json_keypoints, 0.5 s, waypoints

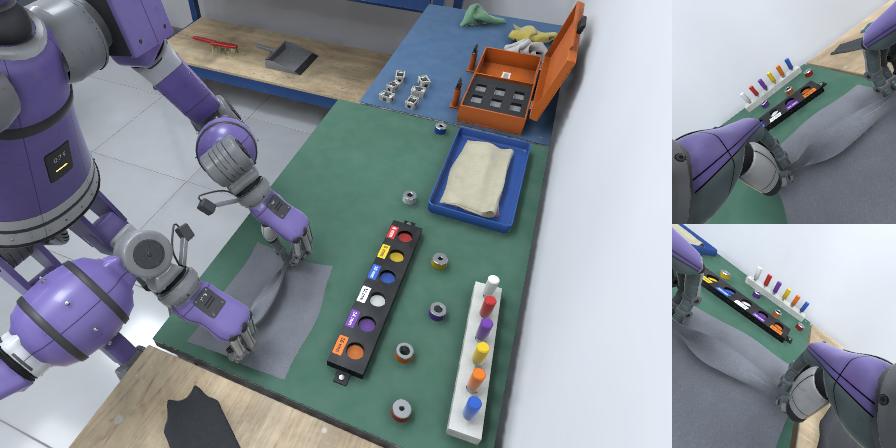R 425 -91 32, 3 0 -100, 100 1 3, 0, tips 16 42 122, 21 57 124, 4 58 124, -13 56 121. L 421 101 32, 3 0 -100, -100 -1 -3, 0, tips 16 -42 123, 21 -57 125, 4 -57 125, -13 -53 122. Base. Camera 736 -380 731, -28 62 -73, 91 40 0
{"right": {"points": [421.4, -91.2, 152.0, 414.7, -91.3, 31.7, 435.2, -91.0, 32.3], "thumb": [16.1, 42.1, 121.5], "index": [20.6, 57.0, 124.0], "middle": [3.9, 58.1, 123.6], "ring": [-12.7, 56.1, 121.4]}, "left": {"points": [417.8, 101.4, 151.7, 411.3, 101.1, 31.4, 431.6, 101.3, 32.1], "thumb": [16.1, -42.1, 122.7], "index": [20.7, -57.3, 125.0], "middle": [3.8, -57.4, 124.5], "ring": [-12.6, -53.1, 121.6]}, "base": [0.0, 0.0, 0.000]}

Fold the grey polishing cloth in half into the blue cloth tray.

{"right": {"points": [421.5, -91.2, 172.2, 418.9, -91.4, 51.8, 438.9, -91.1, 53.0], "thumb": [16.2, 44.4, 120.7], "index": [20.4, 54.8, 123.3], "middle": [3.9, 57.9, 123.5], "ring": [-12.7, 56.8, 121.4]}, "left": {"points": [419.0, 101.9, 171.5, 416.0, 101.8, 51.1, 436.0, 102.0, 52.3], "thumb": [16.3, -48.0, 120.6], "index": [20.4, -51.3, 123.0], "middle": [3.9, -56.5, 124.4], "ring": [-12.6, -53.0, 121.6]}, "base": [0.1, 0.1, 0.000]}
